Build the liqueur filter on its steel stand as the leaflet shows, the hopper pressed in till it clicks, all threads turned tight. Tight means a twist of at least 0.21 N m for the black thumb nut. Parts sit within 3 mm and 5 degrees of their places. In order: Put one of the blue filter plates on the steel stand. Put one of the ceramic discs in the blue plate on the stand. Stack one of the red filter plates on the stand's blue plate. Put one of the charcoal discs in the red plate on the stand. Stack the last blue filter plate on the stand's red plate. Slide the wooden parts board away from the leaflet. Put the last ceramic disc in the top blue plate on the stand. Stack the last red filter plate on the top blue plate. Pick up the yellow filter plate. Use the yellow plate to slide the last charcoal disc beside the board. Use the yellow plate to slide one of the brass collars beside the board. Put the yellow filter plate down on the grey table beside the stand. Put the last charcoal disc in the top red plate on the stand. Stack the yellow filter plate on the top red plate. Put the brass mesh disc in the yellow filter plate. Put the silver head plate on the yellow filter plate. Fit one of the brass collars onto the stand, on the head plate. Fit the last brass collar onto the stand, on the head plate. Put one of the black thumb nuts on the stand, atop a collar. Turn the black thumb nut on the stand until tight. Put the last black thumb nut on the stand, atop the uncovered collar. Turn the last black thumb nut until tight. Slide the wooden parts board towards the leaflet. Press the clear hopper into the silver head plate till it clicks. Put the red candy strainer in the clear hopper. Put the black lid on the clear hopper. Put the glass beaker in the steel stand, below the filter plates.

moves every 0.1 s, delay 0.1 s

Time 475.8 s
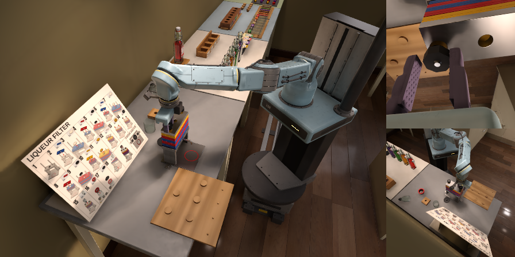C545 R479664420500600500530500595035e559623436

R497500501500475500500
R494500501500459499500
R492500500501448499500
R492500498500442499500e488501514
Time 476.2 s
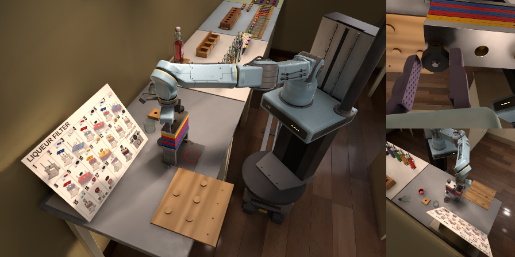C545 R478664421500600500494500600035e557621438

R493500495500443499500
R494501494500442499500
R495500494500444500500
R497500493500444500500
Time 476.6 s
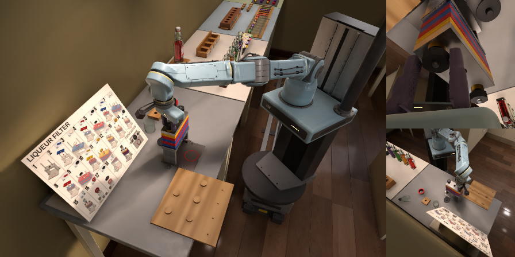C545 R475664419500600500420500560035e552621444

R498500492500445499500
R500500492500446499500
R501500493500446499500
R504500493500448499500
